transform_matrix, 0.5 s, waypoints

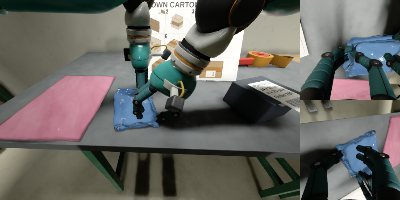R 377 -33 26, 10 39 -91, 22 89 41, 30, tips 0 -24 145, 12 24 147, -12 23 147. L 486 -20 28, 0 1 -100, -100 8 0, 0, tips 0 10 145, 12 -3 146, -12 -4 146. Base. Head -7 40. Camera 191 -10 235, 76 -9 -65, -12 -99 0
right matrix: -0.969 0.222 0.105 0.377 0.245 0.886 0.394 -0.033 -0.005 0.408 -0.913 0.026; gripper: 0.030; thumb: 0.000 -0.024 0.145; index: 0.012 0.024 0.147; middle: -0.012 0.023 0.147
left matrix: -0.079 -0.997 -0.003 0.486 -0.997 0.079 0.008 -0.020 -0.007 0.004 -1.000 0.028; gripper: 0.000; thumb: 0.000 0.010 0.145; index: 0.012 -0.003 0.146; middle: -0.012 -0.004 0.146
base: 0.000 0.000 0.000
head: -0.124 0.705

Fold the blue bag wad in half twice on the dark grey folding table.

right matrix: -0.969 0.225 0.100 0.376 0.247 0.885 0.394 -0.035 0.000 0.407 -0.914 0.021; gripper: 0.041; thumb: 0.000 -0.035 0.147; index: 0.012 0.023 0.147
left matrix: -0.079 -0.997 -0.002 0.489 -0.997 0.079 0.008 -0.020 -0.007 0.002 -1.000 0.033; thumb: 0.000 -0.017 0.129; index: 0.012 0.016 0.135; middle: -0.012 0.016 0.135
head: -0.122 0.703
